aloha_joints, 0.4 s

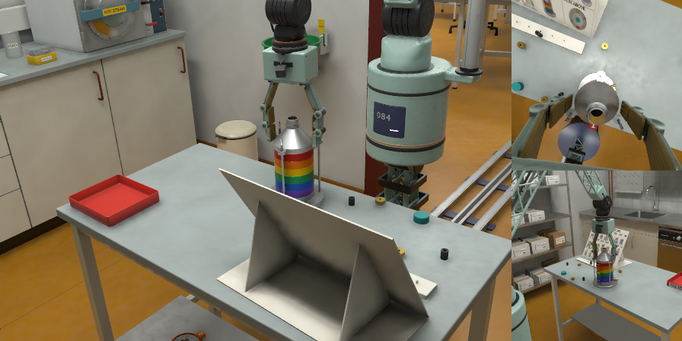R joints -3 35 111 0 34 -9, 735 43 191, 0 0 -100, 21 -98 0, 121. Torso joints 156. Base. Camera 1793 890 756, -66 -62 -44, -66 75 -6
[-0.059, 0.603, 1.946, 0.005, 0.590, -0.153, 0.68, 0.156, 0.000, 0.000, 0.000]

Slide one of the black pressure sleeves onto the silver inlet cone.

[-0.075, 0.531, 1.925, 0.003, 0.682, -0.106, 0.65, 0.156, 0.000, 0.000, 0.000]
